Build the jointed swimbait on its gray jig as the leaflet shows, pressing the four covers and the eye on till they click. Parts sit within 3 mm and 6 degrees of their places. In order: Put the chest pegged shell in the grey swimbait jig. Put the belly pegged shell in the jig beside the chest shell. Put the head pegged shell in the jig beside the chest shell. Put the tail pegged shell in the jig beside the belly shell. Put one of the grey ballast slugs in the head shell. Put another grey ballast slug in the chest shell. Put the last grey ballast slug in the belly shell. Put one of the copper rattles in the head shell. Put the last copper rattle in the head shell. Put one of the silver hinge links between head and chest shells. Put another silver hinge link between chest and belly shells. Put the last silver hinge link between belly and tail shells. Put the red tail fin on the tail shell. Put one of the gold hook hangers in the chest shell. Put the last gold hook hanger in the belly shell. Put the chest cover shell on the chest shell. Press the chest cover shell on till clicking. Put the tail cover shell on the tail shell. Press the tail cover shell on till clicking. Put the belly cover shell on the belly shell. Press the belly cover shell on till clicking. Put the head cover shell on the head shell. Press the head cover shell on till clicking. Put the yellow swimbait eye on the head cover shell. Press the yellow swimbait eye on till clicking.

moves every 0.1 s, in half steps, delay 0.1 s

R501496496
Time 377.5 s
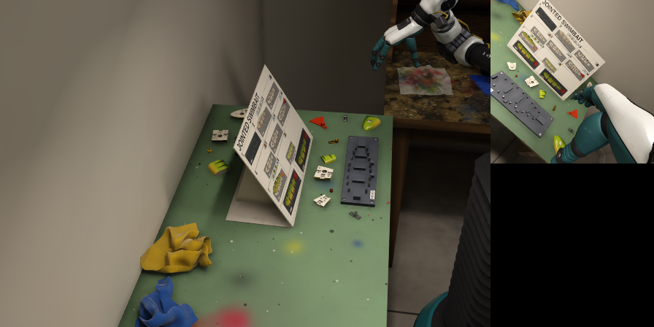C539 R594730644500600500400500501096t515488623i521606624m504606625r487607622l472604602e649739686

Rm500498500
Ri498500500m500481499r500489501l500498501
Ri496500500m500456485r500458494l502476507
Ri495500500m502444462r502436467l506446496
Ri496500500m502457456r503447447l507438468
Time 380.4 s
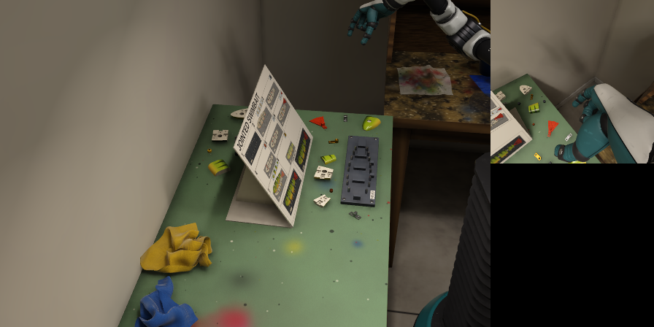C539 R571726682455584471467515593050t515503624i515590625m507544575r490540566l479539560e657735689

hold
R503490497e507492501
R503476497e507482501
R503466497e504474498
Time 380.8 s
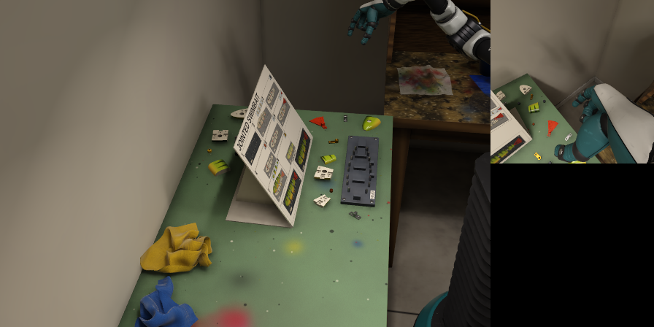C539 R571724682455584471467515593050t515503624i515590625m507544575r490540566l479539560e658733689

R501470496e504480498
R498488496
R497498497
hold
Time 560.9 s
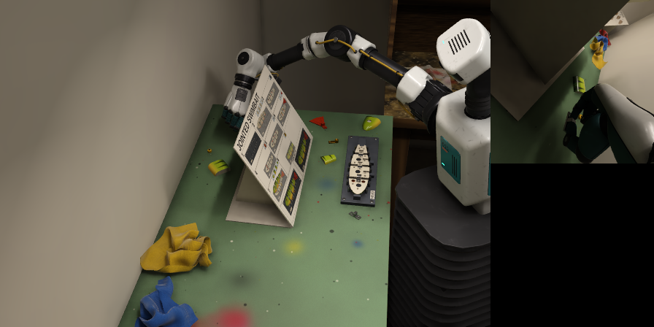C539 R473794664465594497494495400000t517535606i519554607m507544569r490541561l479540555e561725671

R498432496503492503500
R488402489510482507500
R481392482517470511500
R477388475520464514500
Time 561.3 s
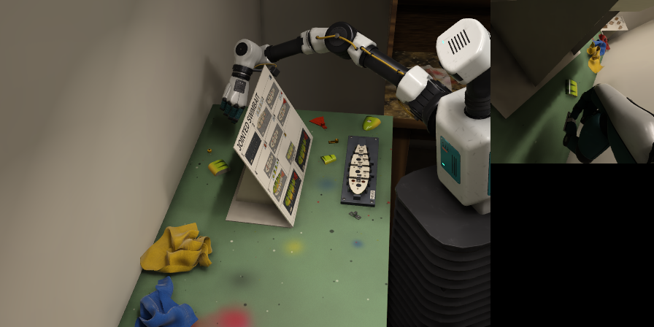C539 R470780663461592498503499400000t517535606i519554607m507544569r490541561l479540555e559719668

R480392472522462512500
R481396471523466514500
R481398471522468515500
R485414475519474512500
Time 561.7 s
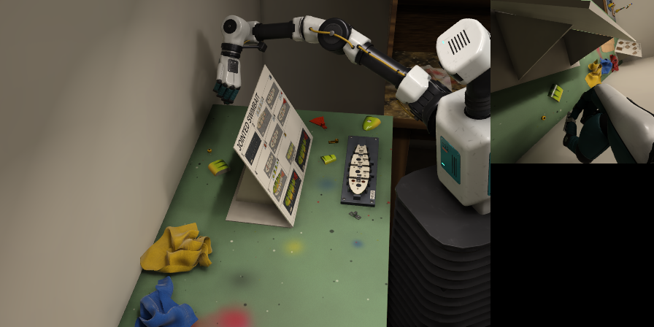C539 R465758658452588502528517405000t517535606i519554607m507544569r490541561l479540555e553711658

R491438478516482510500
R497466486509490505500
hold
R507496498500500500500
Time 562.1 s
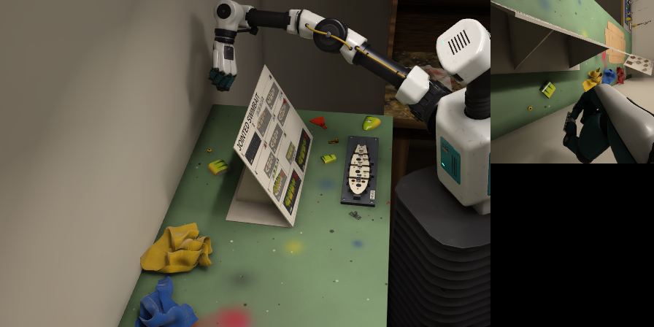C539 R462747654447585503538527411000t517535606i519554607m507544569r490541561l479540555e550710653

hold
R506496497
hold
hold
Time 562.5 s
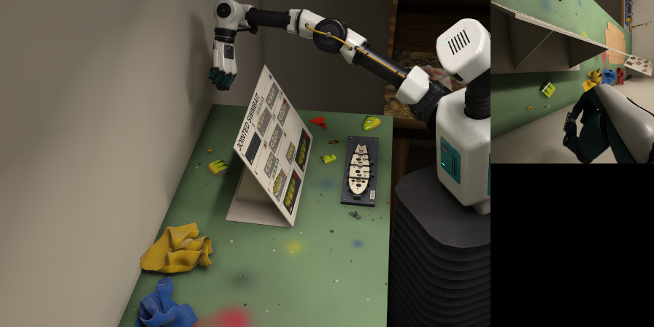C539 R462747654447585503537527411000t517535606i519554607m507544569r490541561l479540555e550710653

hold
hold
R507498498
hold
R507498498
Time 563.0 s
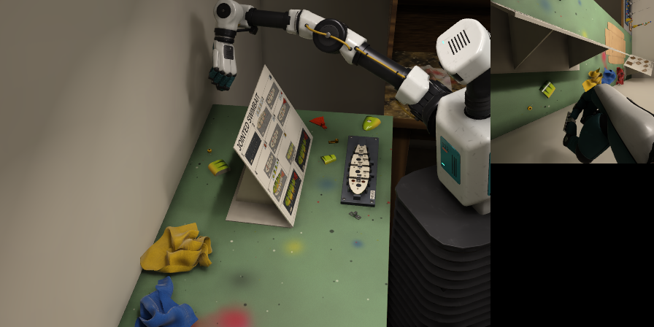C539 R462747655447585503537527411000t517535606i519554607m507544569r490541561l479540555e550710653

hold
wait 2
R507490498
R507474498e499490499
R508454497500500503500e498474496
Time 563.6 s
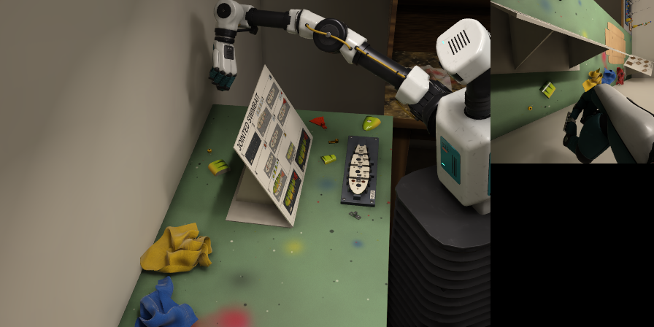C539 R462747655447585503537527411000t517535606i519554607m507544569r490541561l479540555e550709653

R508442497e494474492
R508452497e484494485
R503462497e478508482
R501478496501500499500e480512486
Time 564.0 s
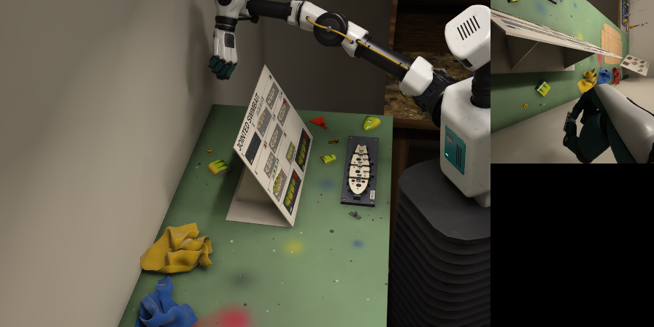C539 R463736655446584503537527411000t517535606i519554607m507544569r490541561l479540555e549704651

R503492497
hold
hold
R507494496
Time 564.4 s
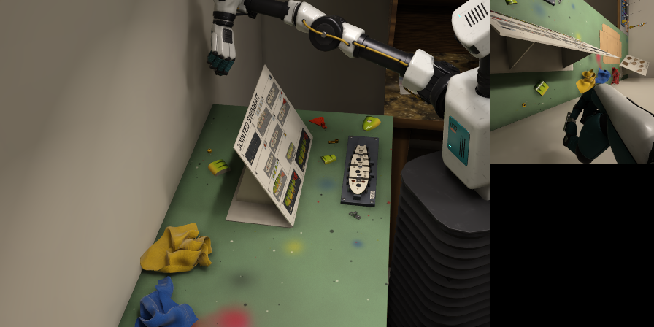C539 R462735655447585504537527411000t517535606i519554607m507544569r490541561l479540555e547705650

hold
B500501500
B501505498
B504513495
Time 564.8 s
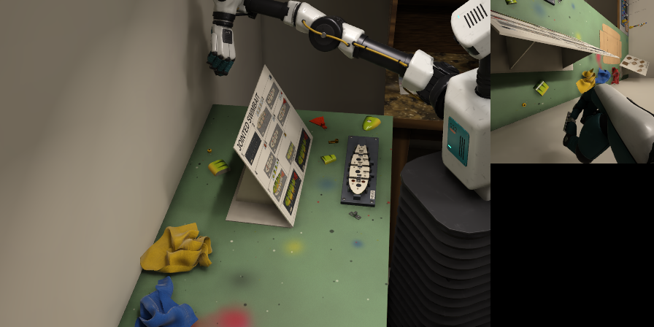C539 R462735655447585504537527411000t517535606i519554607m507544569r490541561l479540555e547705649

B506523492
Rt501502501i501497499 B508532489
B510540486
B513548482
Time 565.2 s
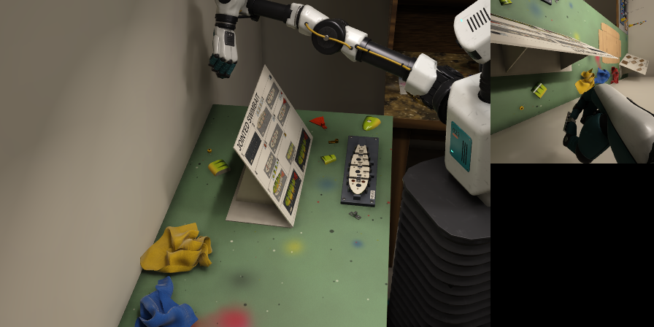C539 R465735649447585505535527410000t518535606i519554608m507544569r490541561l479540555e551705639

B514554480
R510500496 B515559479
B517563477
R510498496500500500500 B518566476
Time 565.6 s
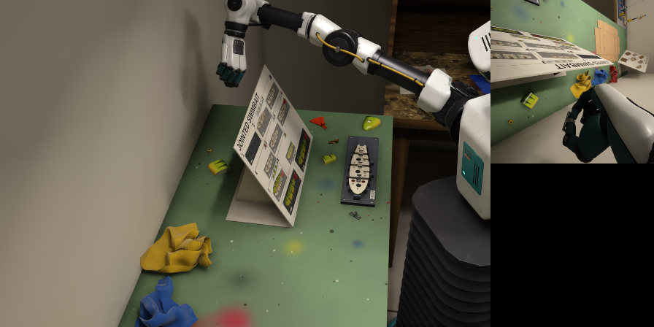C539 R472735635448585508530527408000t518535607i520554608m507544569r490541561l479540555e557704619

R507498496 B519568475
B518568475
B518568475
B518567476
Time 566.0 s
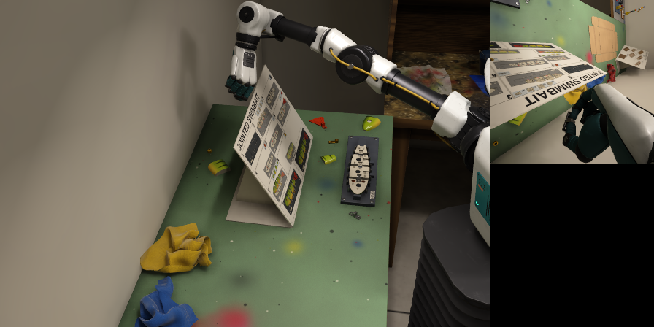C539 R479735617448585512523527407000t518535607i520554608m507544569r490541561l479540555e563705595

B517564477
B516558478
B514553480
B512547483
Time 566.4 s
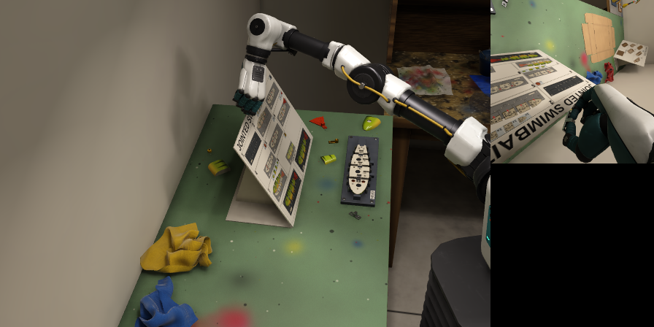C539 R484735600449585516516527405000t518535607i520554608m507544569r490541561l479540555e566705574

B510540486
B508532488
B506523491
B504514495
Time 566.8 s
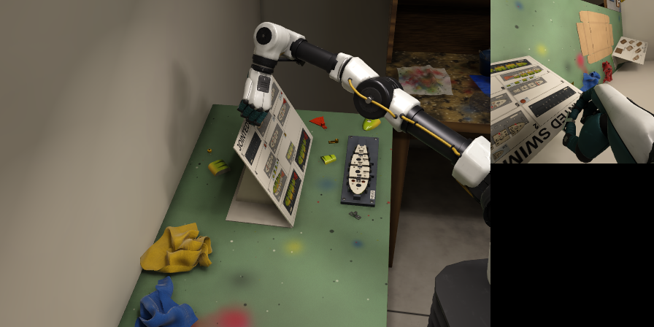C539 R487735590450585518512527405000t518535607i520554608m507544569r490541561l479540555e568705562

hold
hold
Rt500502498
hold
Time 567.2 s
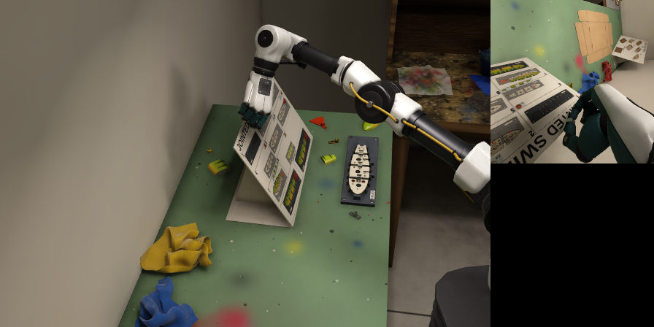C539 R487735589450585518512527404000t518535607i520554608m507544569r490541561l479540555e568705561

hold
hold
hold
hold
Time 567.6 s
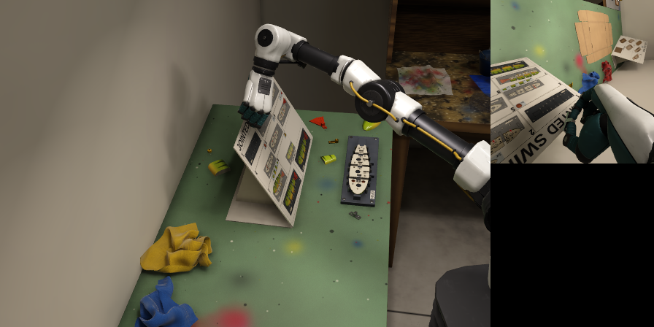C539 R487735589450585518512527405000t518535606i520554608m507544569r490541561l479540555e568705561

hold
hold
hold
R507492493
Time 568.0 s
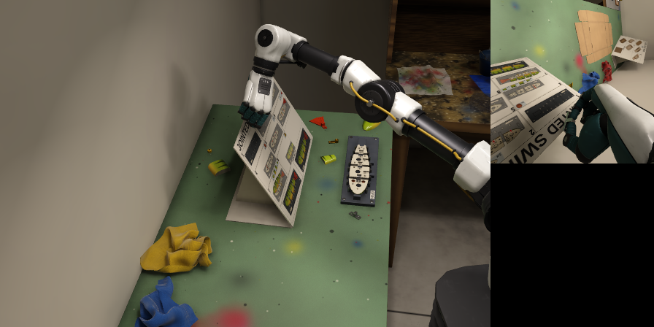C539 R487735589450585518512527404000t518535606i520554608m507544569r490541561l479540555e568705561

R507486493e496508499
R507484493e496514499
R507490493
hold
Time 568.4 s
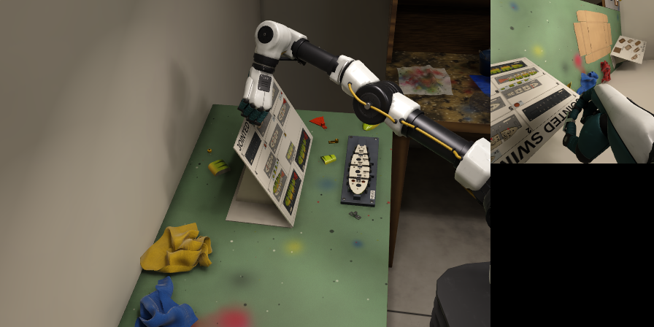C539 R487733589450585518512527405000t518535606i520553608m507544569r490541561l479540555e566706560

hold
R506496494
hold
R507496496
R514494500500502500500e527462509
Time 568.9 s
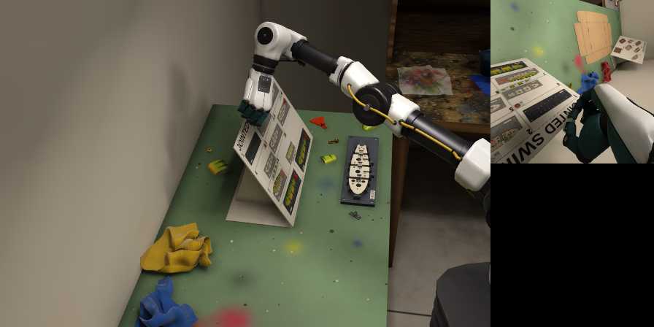C539 R487733589450585518512527405000t518535606i520553608m507544569r490541561l479540555e566706560

R525494494500500500500
R536490485
R541490481
R543504478501486496500
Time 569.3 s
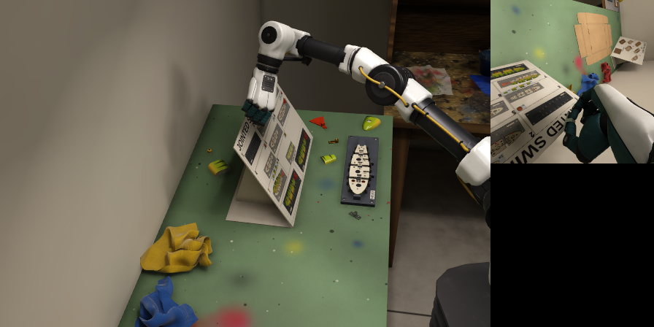C539 R492732588450585518512527405000t518535606i520553608m507544569r490541561l479540555e579692565

R547522471503468491500
R549534466501458490500
R550534465501456490500
R557534463503454489500
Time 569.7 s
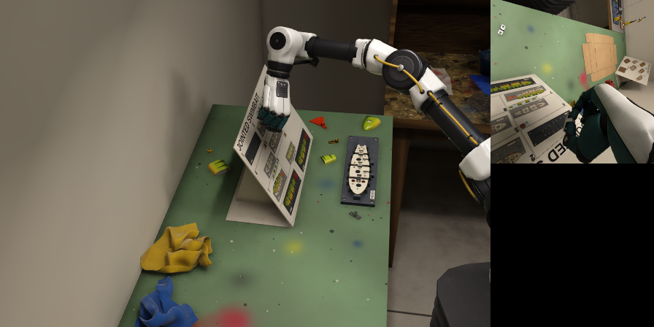C539 R501738582451587508534527410000t518535606i520553608m507544569r490541561l479540555e584690567

R564538459504448487500
R565540457504446487500
R565540457504444487500
R564540459502444486500
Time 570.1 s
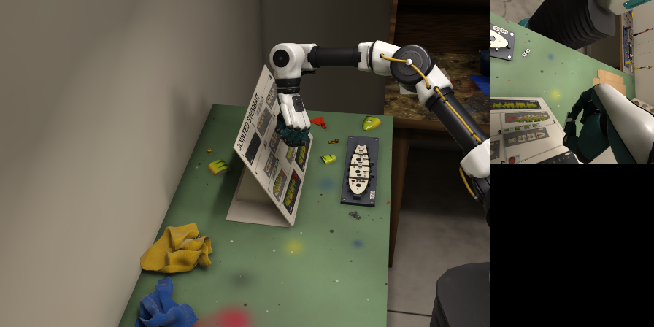C539 R514747574459591494567526430000t518535606i520553608m507544569r490541561l479540555e589689569

R564540459502444486500t501503499m500500499r500501499
R561542459502446486500t501504499i500497498l500500499
R561544459501446484500m500500498
R563548457501446484500r500500499
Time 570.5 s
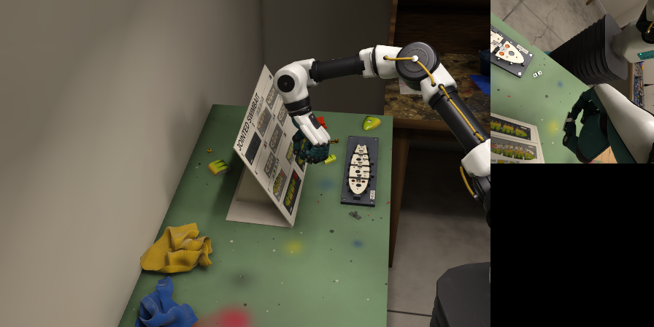C539 R527756565473594481591519463000t518535606i519554608m507544568r490542560l478540555e590688570

R561548456500444486500
R560548458500444486500
R557548460501444484500
R559548465502444486500
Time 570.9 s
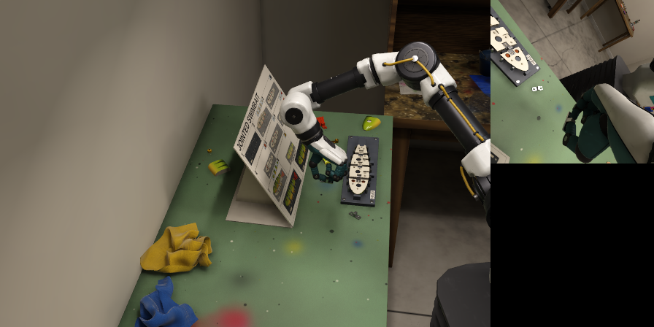C539 R540768556492596475600509503000t518535606i519554608m507544567r490542560l478540554e589688569

R557544469501444487500
R557540472501444487500
R555540475503442489500t500503499
R553542479503442489500
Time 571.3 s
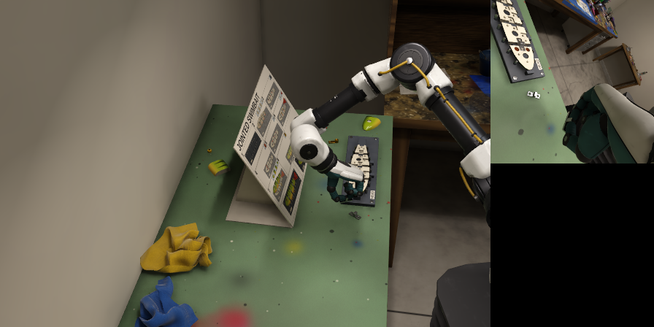C539 R553778550512597477590499543000t518536606i519554608m507544567r490541559l478540554e584686565

R552544483501442487500
R546552486498446487500
R542562488497452489500
R531564491497466492500
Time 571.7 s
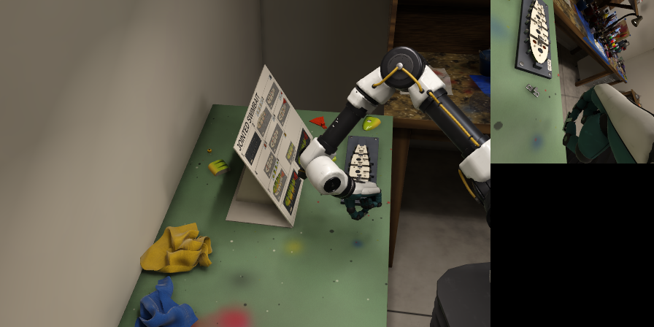C539 R563789547529595485565492576000t518535606i519554608m507544567r490541559l478540554e575686559

R520554494498482496500
R510534496499492499500
R504512498
hold
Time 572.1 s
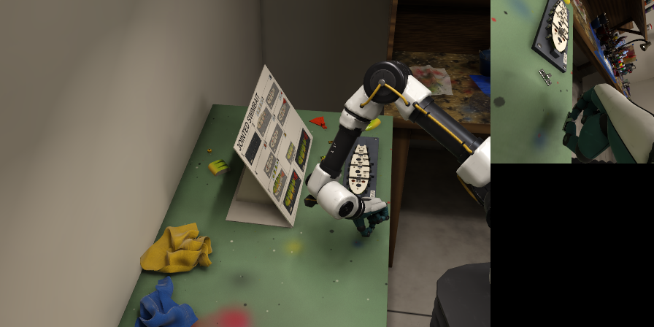C539 R567799546534593488554492584000t518535606i519554608m507544567r490541559l478540554e569689555

Rt500502499i500498499
Rm500500501
Rr500500501
R499496499l501500501
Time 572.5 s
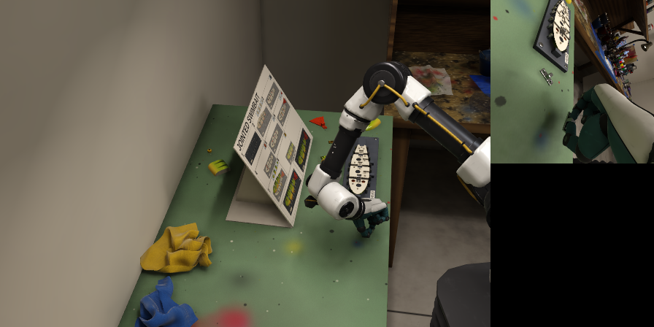C539 R567799547533593488554492584000t518535606i519554608m507544567r490541559l478540554e570689555

R497496500
hold
R501496499
hold
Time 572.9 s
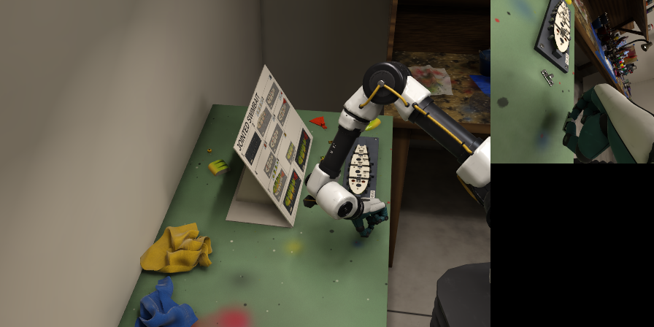C539 R566799547533593488554492584000t518535606i519554608m507544567r490542561l479540555e569689555

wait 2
R501502499500498500500
R503506500
R503508500500496500500
R503508500
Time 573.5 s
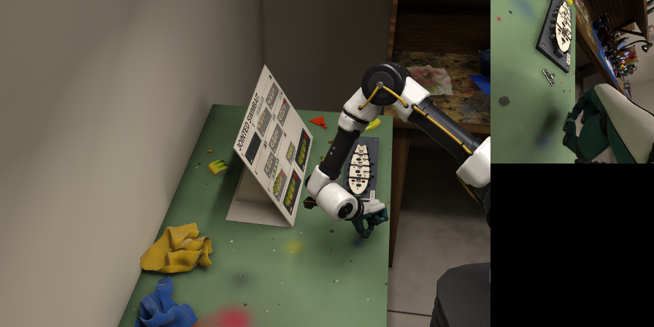C539 R566800547534593488553492584000t518535606i519554608m507544567r490542561l479540555e568690554

R503508500
R503510500500498500500
R501508499
R501506499
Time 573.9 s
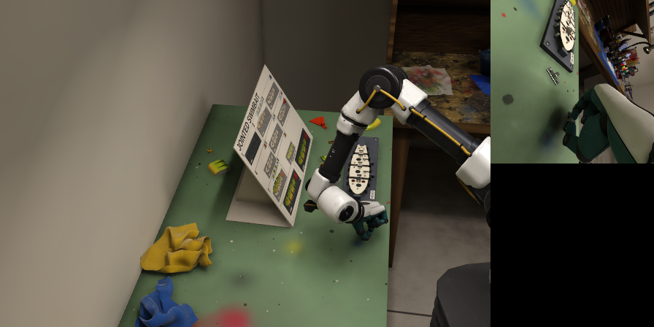C539 R567803547534593488552492585000t518535606i519554608m507544567r490542561l479540555e567691554

R501502499
R501502499
R501502499
R501502499
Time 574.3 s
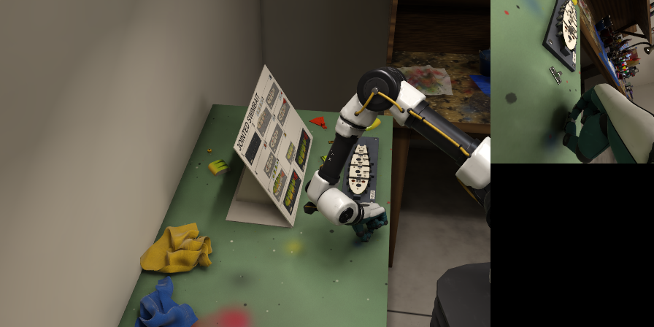C539 R567804547534593488552492585000t518535606i519554608m507544567r490542561l479540555e566692553

R501502499
R501502499
R501496499
hold
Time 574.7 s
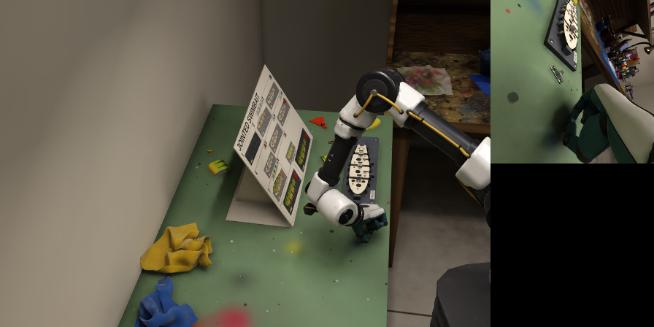C539 R566805547534593488552492585000t518535606i519554608m507544567r490542561l479540555e566692553

hold
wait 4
Rt500501500i500499500
Rt500499500i500501500
Rt500497500i500503500
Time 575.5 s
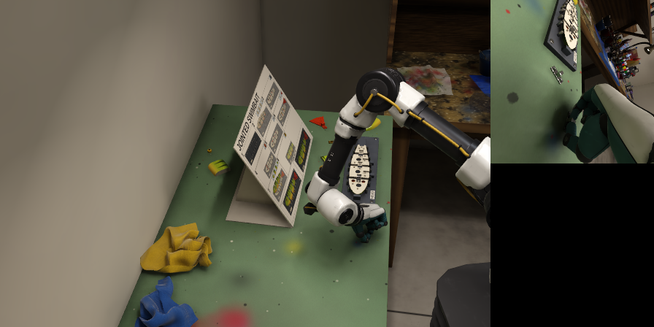C539 R566805547534593488552492585000t517535606i519554608m507544567r490542561l479540555e566692553

R503498497t500495500i499505500
Rt500492500i499510500m500500502r500500502l500500502
Rt500495501i499508500m500501503r500499503
Rt500497501m500501504r500498503l500500503
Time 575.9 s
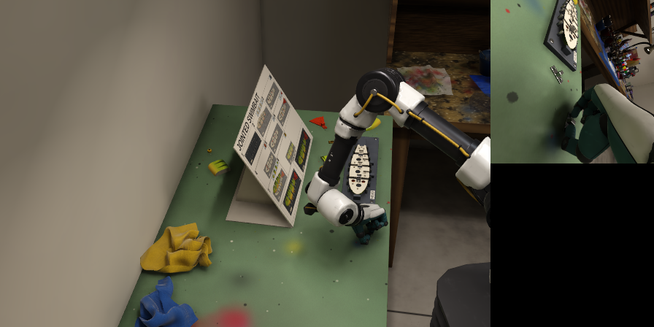C539 R567805547534593488552492585010t517529606i518563608m507544569r490541562l479540556e566692553

R501496499i500501500m500500505r500499503
R501492499l500500502
R501486499r500500502
R503474497t500501500
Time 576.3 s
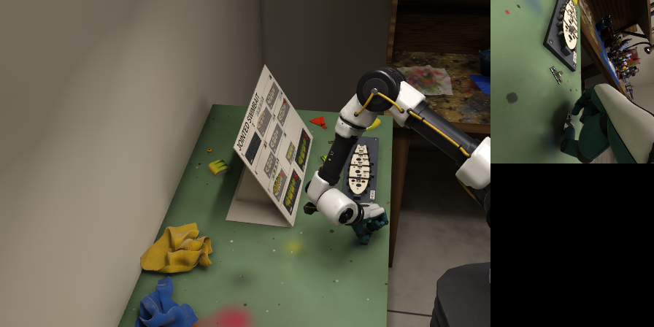C539 R566804547534593488552492585011t517528607i518564608m507544574r490540565l478540559e566692553

R503464497l500499501
R503456497
R503456500
R501468499
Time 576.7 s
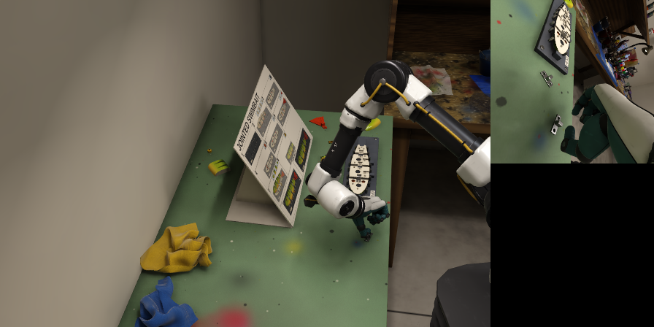C539 R567796547534593488552492585010t517529607i518564608m507544574r490540566l478539560e572687556

hold
hold
R501496499
Rt500499500i500502500
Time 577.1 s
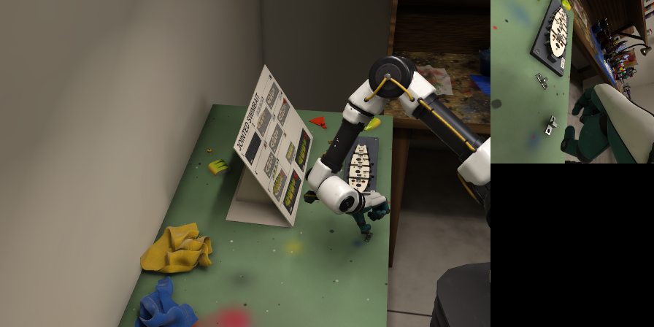C539 R566794547534593488552492585010t517529607i518564608m507544574r490540566l478539560e573687557

R504476498501504501500
R504454498504512504500
R506456497511528505500
R508476494517544505500
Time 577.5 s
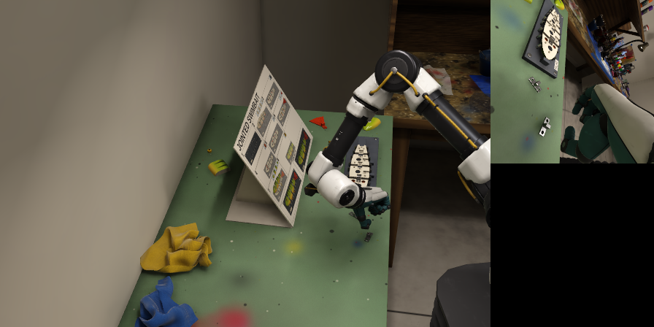C539 R567788547530595489560490579012t517528607i518566608m507544574r490540566l478539560e578685560

R508490494521552507500
R507492493523556508500
R505488491521556507500
R503482491521554507500
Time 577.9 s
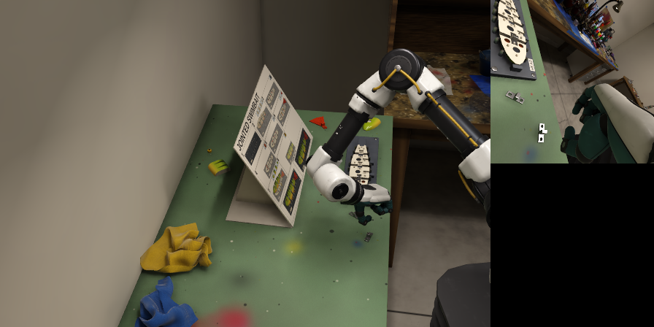C539 R568786546522597493586484548012t517528607i518566608m507544574r490540566l478539560e580687563

R500484489520554508500
R498490487520556508500
R497500489520558508500
R496508493520556508500
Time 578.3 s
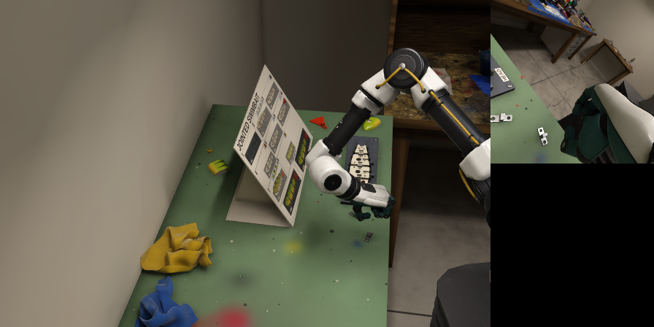C539 R567785545515599500599485507012t517528607i518566608m507544574r490540566l478539560e584690567

R493508493519554507500
R489504495520554505500
R487508493521554504500
R489516495520552502500
